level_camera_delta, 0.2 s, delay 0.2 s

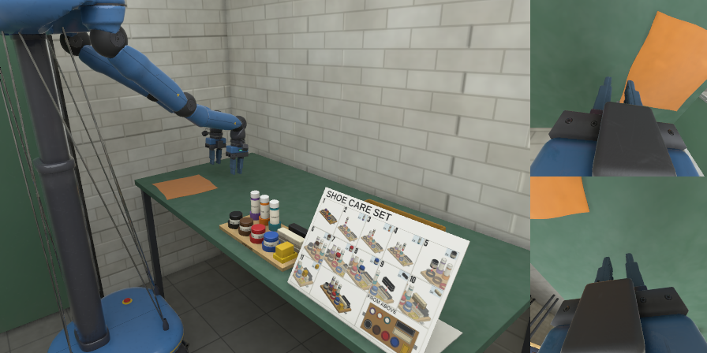R -153 585 1730, -9 99 -8, 79 12 60, 26. L -272 584 1894, -9 99 -7, -79 -12 -60, 26. Base. Camera 680, -1 33 94, 100 3 0

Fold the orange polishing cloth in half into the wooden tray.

R448507495502503497506 L451507498502503497509 B500500500
